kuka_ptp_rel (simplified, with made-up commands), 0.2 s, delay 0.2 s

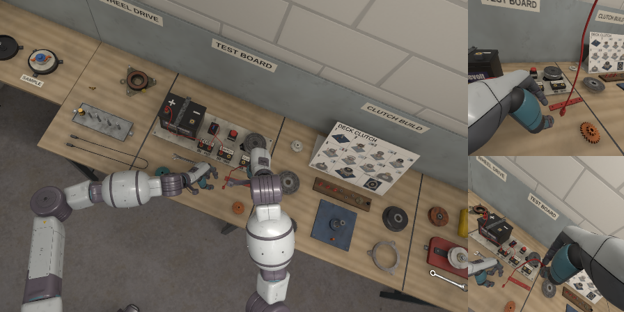R joints 118 13 -50 68 58 -93 23, 896 22 473, 2 1 -100, 93 37 2, 0, tips 22 45 152, 25 71 154, 9 56 78. L joints 92 48 -70 99 50 -50 84, 861 128 121, 15 -57 -80, -96 -27 1, 15, tips 22 -33 153, 23 -83 155, 9 -54 92. Torso joints 450. Base. Camera 504 31 1585, 33 6 -94, 57 -81 15

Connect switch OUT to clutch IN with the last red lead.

R: PTP_REL {A1 0.04, A2 -0.07, A3 -0.03, A4 0.00, A5 -0.03, A6 -0.03, A7 0.05}
R: GRIP(0.2)
L: PTP_REL {A1 -0.38, A2 -2.24, A3 0.34, A4 -0.50, A5 -2.74, A6 -2.38, A7 3.11}
L: GRIP(15.1)
